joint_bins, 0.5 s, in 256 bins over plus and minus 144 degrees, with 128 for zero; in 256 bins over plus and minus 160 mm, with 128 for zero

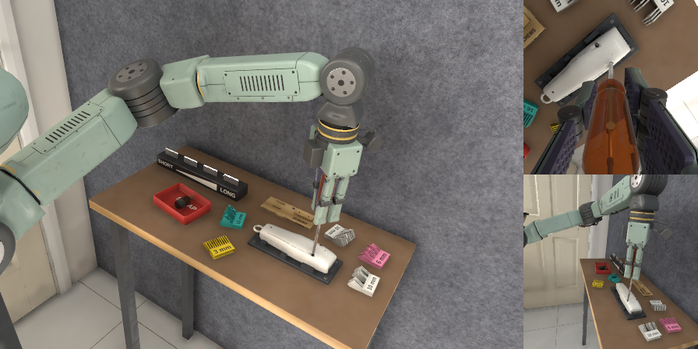R joints 21 110 78 78 73 104 -44, 482 -498 955, 2 -2 -100, -86 -51 -1, 25. Torso joints 543. Camera -137 -468 1406, 83 12 -55, 20 -98 9

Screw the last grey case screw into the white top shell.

128 126 126 127 129 129 185 33 128
